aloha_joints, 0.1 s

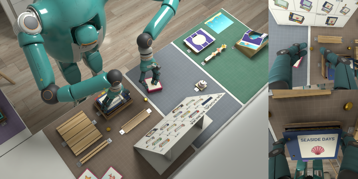R joints 65 30 -46 97 61 -107 155, 454 -68 869, 1 1 -100, 0 -100 -1, 126, tips 0 -83 141, 12 79 143, -12 79 143. L joints 95 58 -82 114 -115 66 -6, 523 102 961, 47 -14 -87, -3 -99 14, 34, tips 0 26 145, 12 -25 146, -12 -25 146. Torso joints 473. Base. Camera 913 -425 2016, -34 36 -87, 65 76 6
[1.659, 1.016, -1.432, 1.984, -2.007, 1.150, -0.108, 0.27, 0.000, 0.026, 0.145, 0.012, -0.025, 0.146, -0.012, -0.025, 0.146, 1.131, 0.520, -0.796, 1.688, 1.064, -1.864, 2.713, 1.00, 0.000, -0.083, 0.141, 0.012, 0.079, 0.143, -0.012, 0.079, 0.143, 0.473, 0.000, 0.000, 0.000]

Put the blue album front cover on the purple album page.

[1.659, 1.016, -1.432, 1.984, -2.007, 1.150, -0.108, 0.27, 0.000, 0.026, 0.145, 0.012, -0.025, 0.147, -0.012, -0.025, 0.146, 1.122, 0.517, -0.803, 1.682, 1.053, -1.851, 2.707, 1.00, 0.000, -0.067, 0.147, 0.012, 0.067, 0.148, -0.012, 0.066, 0.148, 0.473, 0.000, 0.000, 0.000]
